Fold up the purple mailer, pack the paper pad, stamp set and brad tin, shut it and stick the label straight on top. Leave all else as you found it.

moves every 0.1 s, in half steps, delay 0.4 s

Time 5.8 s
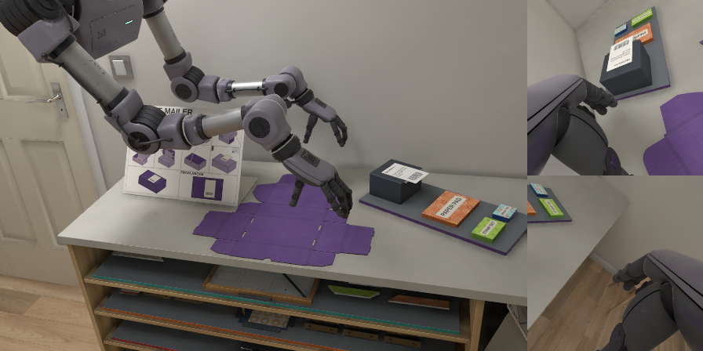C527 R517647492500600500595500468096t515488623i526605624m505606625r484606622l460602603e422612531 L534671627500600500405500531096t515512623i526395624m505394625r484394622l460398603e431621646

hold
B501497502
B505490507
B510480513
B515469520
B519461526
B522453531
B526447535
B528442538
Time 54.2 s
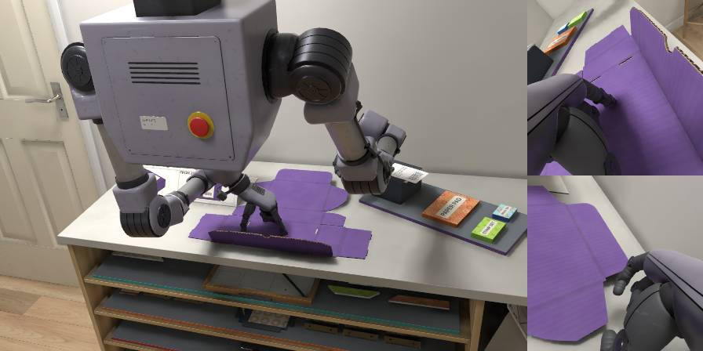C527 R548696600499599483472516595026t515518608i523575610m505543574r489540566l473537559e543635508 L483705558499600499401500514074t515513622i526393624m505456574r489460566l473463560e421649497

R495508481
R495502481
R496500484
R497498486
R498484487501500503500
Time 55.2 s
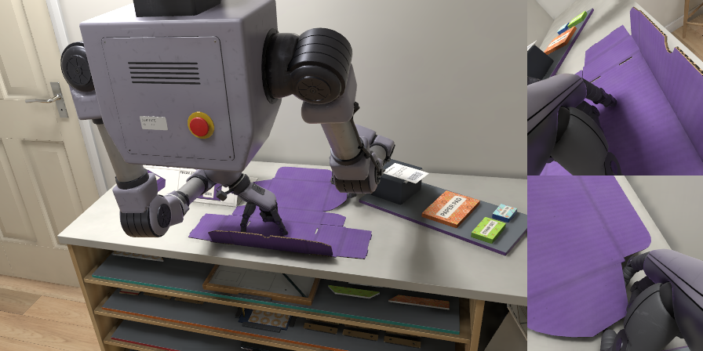C527 R546703596503598481475519595027t515518608i524576610m505543574r489540566l473537559e540637505 L483705558499600499401500514074t515513622i526393624m505456574r489460566l473463560e421649497

R496462476507496511500
hold
Lt496494501
R501500498499500502500 Li500497498
hold
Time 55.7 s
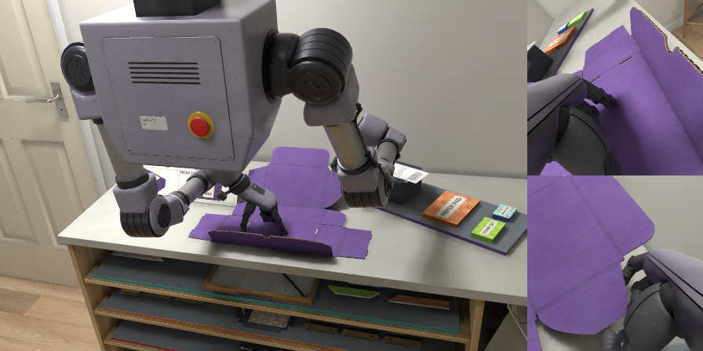C527 R544690590489599489470507595027t515518608i524576610m505543574r489540566l473537559e543641495 L483705558499600499401500514074t515513622i526393624m505456574r489460566l473463560e421649498

hold
Ri500498499
hold
hold
hold
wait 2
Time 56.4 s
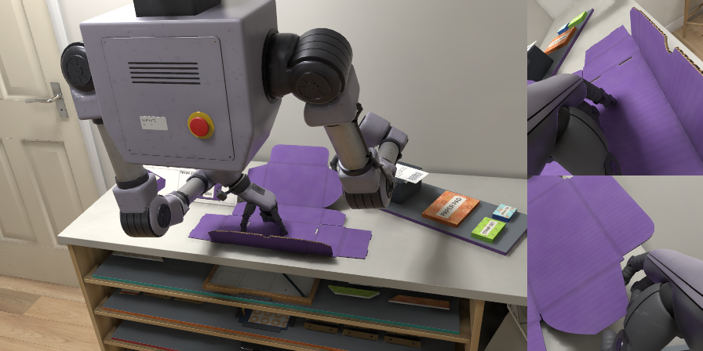C527 R544689590488599489470507595027t515518608i524576610m505543574r489540566l473537559e544641495 L483705558499600499401500514073t515513622i526393624m505456574r489460566l473463560e421649497

hold
hold
hold
Ri500498500
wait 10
Li500496498
R500494493502498501500
R494466471506494506500
R487442445512488512500
R483436429514480516500
R480442422517472518500i500499499
R480456425518470516500
R482470430515470514500
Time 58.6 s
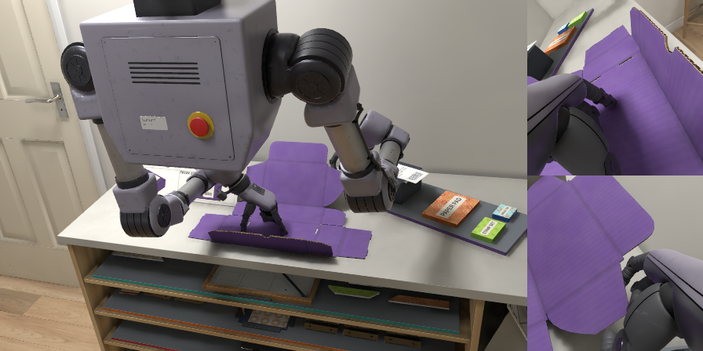C527 R542683585485599493466502594027t515517608i524576610m505543574r489540566l473537559e545642489 L483705558499600499401500514073t515513622i526393624m505456574r489460566l473463560e421649497

R490486459509480508500
R499496486i500498500
hold
hold
hold
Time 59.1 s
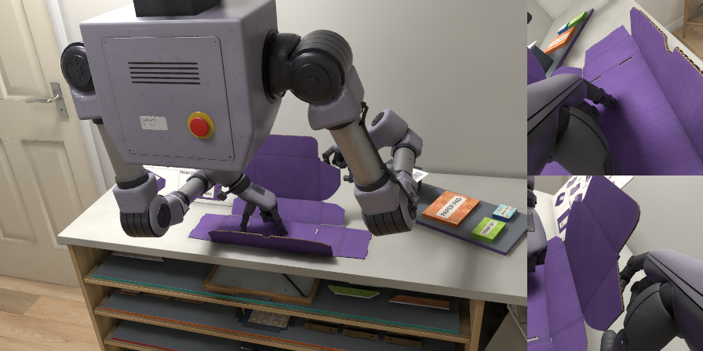C527 R537672568474597501446485583027t515517608i524576609m505543574r489540566l473537559e551643473 L483705558499600499401500514074t515513622i526393624m505456574r489460566l473463560e421649498

hold
hold
hold
hold
Ri500498500
hold
hold
Ri500498499
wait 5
R501500498
Ri500499500
hold
hold
hold
hold
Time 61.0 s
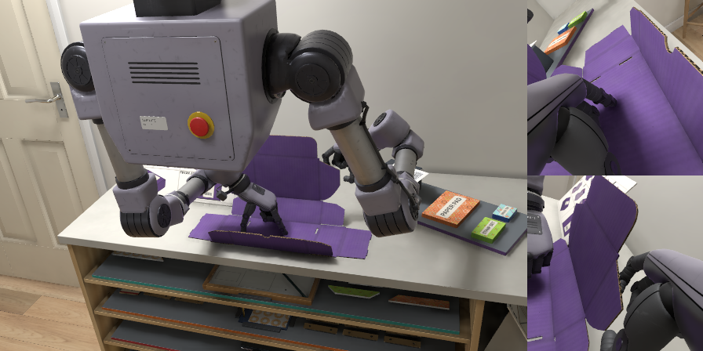C527 R537672568474597501446484583027t515518608i524575609m505543574r489540566l473537559e551643473 L483705558499600499401500514074t515513622i526393624m505456574r489460566l473463560e421649497

Ri500499500
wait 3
R512516531493510496500
R523530563488520493500
R524540573486524492500 Lt496494501
R524550568487522490500i500500501
R520556564488520488500i500501500
R517556560491516488500i500501500 L499524497
R511538535495510492500 L499508497
L493490500
